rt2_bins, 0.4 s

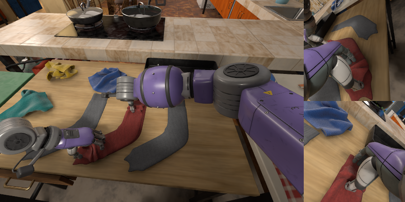R 573 83 823, 0 0 -100, 100 -8 0, 60, tips 15 9 125, 21 84 126, 4 84 125, -13 84 122. L 349 222 822, 0 0 -100, -48 88 0, 60, tips 15 -9 125, 21 -84 126, 4 -84 126, -12 -85 121. Base. Head 0 49. Camera 167 0 1305, 66 0 -75, 0 -100 0

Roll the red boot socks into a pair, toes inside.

0 132 127 128 128 128 128 96 128 128 128 128 128 128 128 128 128 128 128 128 126 132 128 128 128 128 95 128 128 128 128 128 128 128 128 128 128 128 128 128 128 128 128 128
